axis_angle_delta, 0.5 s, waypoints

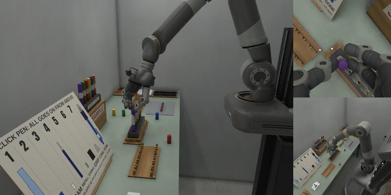R 566 37 169, 29 23 -93, 75 -66 7, 13, tips 0 -18 175, 30 12 176, 0 18 178, -30 102 174. Base. Camera 365 950 522, 15 -94 -32, -99 -15 -1

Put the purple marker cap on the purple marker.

position: 0.1 0.0 -2.3; rotation: 0.22 -0.88 -0.43 0.2; gripper: 0.0; thumb: 0.0 0.4 -0.1; index: 0.0 0.2 0.1; middle: 0.0 -0.7 -0.2; ring: 0.0 0.7 -0.4
base: 0.0 0.0 0.0
